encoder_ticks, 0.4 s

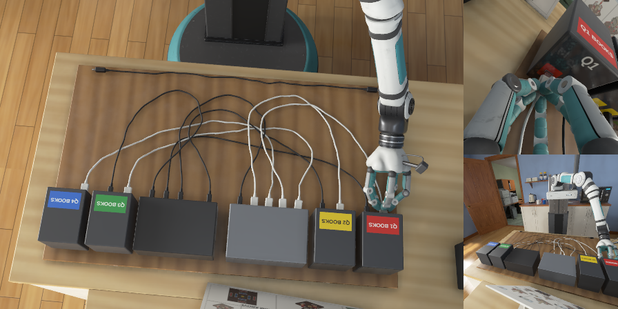R joints -41 87 63 61 -41 78, 728 388 48, 87 0 -49, -15 -95 -27, 13, tips 0 -15 146, 9 -3 143, 9 11 145, -9 12 146, -14 -5 145. Torso joints 852. Base. Camera 1075 31 1412, -31 -2 -95, -7 100 0
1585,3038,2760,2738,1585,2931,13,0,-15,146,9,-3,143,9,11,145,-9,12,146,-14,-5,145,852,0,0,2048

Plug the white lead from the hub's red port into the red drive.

1586,3031,2763,2744,1592,2925,0,0,-11,144,7,-2,143,5,7,143,-5,6,143,-8,-2,142,852,0,0,2048
